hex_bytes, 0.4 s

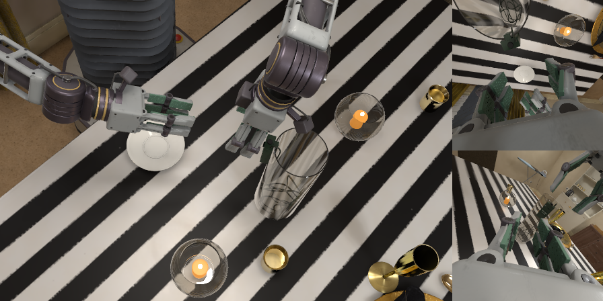R -19 870 470, 95 31 3, 12 -27 -95, 34. L 104 806 415, -20 98 5, -25 0 -97, 74. Camera 1162, 7 91 42, 100 -8 0

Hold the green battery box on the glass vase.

7318F4A625A09C7A4EB208017FF80080080080056D
